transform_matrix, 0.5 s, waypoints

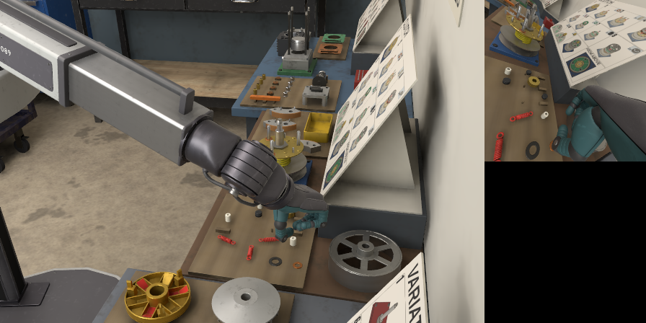R 708 -285 62, 4 3 -100, 78 62 5, 6, tips 18 30 104, 18 66 105, 6 36 86, -9 31 78, -18 32 70. Base. Camera 625 -1052 660, -2 87 -50, 100 0 -4
matrix: -0.622 0.782 0.041 0.708 0.783 0.622 0.028 -0.285 -0.004 0.050 -0.999 0.062; gripper: 0.006; thumb: 0.018 0.030 0.104; index: 0.018 0.066 0.105; middle: 0.006 0.036 0.086; ring: -0.009 0.031 0.078; little: -0.018 0.032 0.070
base: 0.000 0.000 0.000

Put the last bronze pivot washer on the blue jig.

matrix: -0.704 0.709 0.042 0.713 0.710 0.704 0.030 -0.317 -0.008 0.051 -0.999 0.033; gripper: 0.007; thumb: 0.018 0.029 0.104
